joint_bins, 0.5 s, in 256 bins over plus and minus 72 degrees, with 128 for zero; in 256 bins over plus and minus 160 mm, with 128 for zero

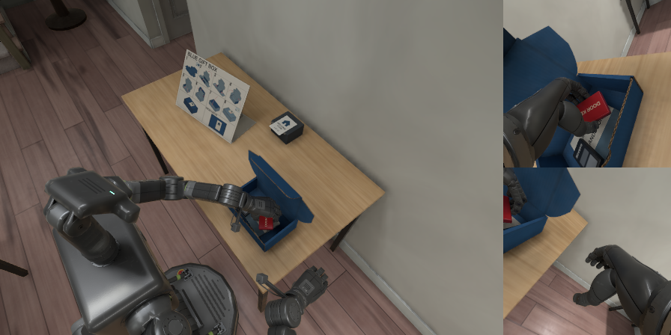R joints 48 84 -58 134 37 -51 60, 423 -305 123, 20 3 -98, 97 11 21, 73, tips 15 3 124, 21 91 125, 4 91 125, -12 91 121, -27 92 108. L joints 42 13 -50 107 22 -80 19, 475 -35 68, 14 0 -99, -78 62 -11, 50, tips 15 -13 124, 21 -78 125, 4 -79 125, -13 -79 122, -28 -74 109. Torso joints 265. Base. Camera 170 -376 1091, 33 46 -83, 81 -59 -1

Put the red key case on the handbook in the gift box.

128 128 128 128 128 128 128 194 128 128 128 128 128 128 128 128 128 128 128 128 128 128 128 127 127 128 119 134 130 126 94 128 128 128 128 128 128 128 128 128 128 128 128 128 128 128 128 128 128 128
